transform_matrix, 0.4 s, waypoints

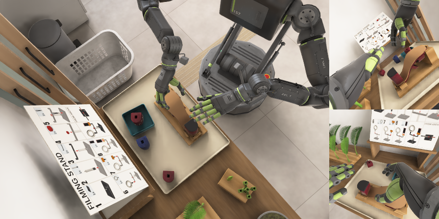R 601 -25 205, 14 56 -82, 97 -24 0, 70, tips 15 4 124, 24 89 126, 6 90 126, -10 41 66, -21 39 59. L 553 112 179, 42 -26 -87, -75 43 -50, 29, tips 56 -104 75, 26 -143 97, 4 -153 102, -18 -145 97, -40 -123 85. Camera 872 275 1267, -19 -27 -94, -60 79 -11
right matrix: 0.195 0.971 0.138 0.601 0.792 -0.239 0.562 -0.025 0.578 0.000 -0.816 0.205; gripper: 0.070; thumb: 0.015 0.004 0.124; index: 0.024 0.089 0.126; middle: 0.006 0.090 0.126; ring: -0.010 0.041 0.066; little: -0.021 0.039 0.059
left matrix: -0.504 -0.754 0.422 0.553 -0.864 0.429 -0.265 0.112 0.018 -0.498 -0.867 0.179; gripper: 0.029; thumb: 0.056 -0.104 0.075; index: 0.026 -0.143 0.097; middle: 0.004 -0.153 0.102; ring: -0.018 -0.145 0.097; little: -0.040 -0.123 0.085

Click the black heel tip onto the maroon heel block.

done
